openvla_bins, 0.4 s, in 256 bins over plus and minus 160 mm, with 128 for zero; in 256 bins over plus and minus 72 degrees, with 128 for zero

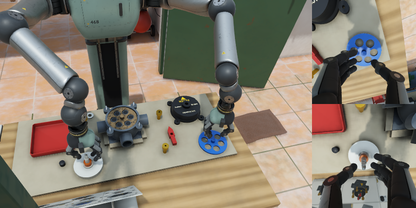R -261 187 948, -5 68 73, 97 -15 20, 32, tips 0 -26 145, 23 33 147, 0 24 146, -23 33 146. L 250 118 1058, -4 68 73, 97 19 -12, 34, tips 0 27 145, 23 -25 147, 0 -25 147, -23 -25 146. Base. Camera 930, 4 -68 -73

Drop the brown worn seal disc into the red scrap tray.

145 88 118 128 128 128 69 128 129 128 128 125 128 128 128 128 128 126 128 128 128 128 128 128 128 68 128 128 128 128 128 128 128 128 128 128 128 128 128 128 128
